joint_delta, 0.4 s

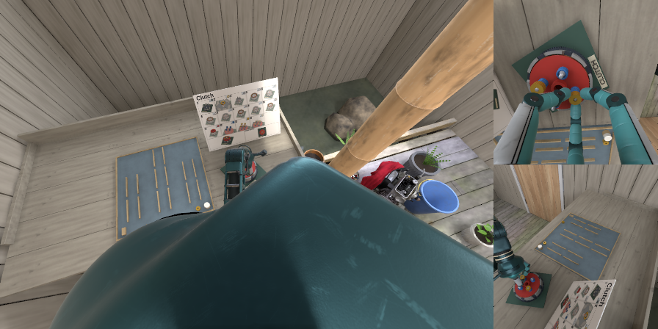R joints 53 7 94 -12 -63 -162, 311 -340 96, 0 0 -100, -35 94 0, 19, tips 0 -18 153, 15 9 152, -16 9 152. Torso joints 830. Base. Head -53 63. Camera 68 -51 885, 28 -36 -89, -79 -61 0

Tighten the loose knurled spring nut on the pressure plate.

R464518476360432736483t500508496i491495495m510494495 B500500500 E501500
